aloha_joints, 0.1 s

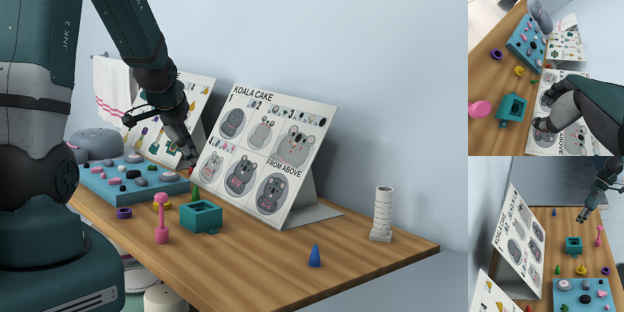R joints -29 8 130 -1 -37, 486 224 967, 34 -22 -91, 54 84 0, 39, tips 15 20 124, 21 74 126, 4 74 125. Torso joints 587. Base. Camera -205 -687 1285, 64 72 -27, 75 -66 1
[-0.501, 0.134, 2.275, -0.020, -0.638, 0.40, 0.015, 0.020, 0.124, 0.021, 0.074, 0.126, 0.004, 0.074, 0.125, 0.587, 0.000, 0.000, 0.000]

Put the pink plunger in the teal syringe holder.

[-0.505, 0.125, 2.282, -0.022, -0.636, 0.41, 0.015, 0.020, 0.124, 0.021, 0.074, 0.125, 0.004, 0.074, 0.125, 0.587, -0.013, 0.000, 0.000]
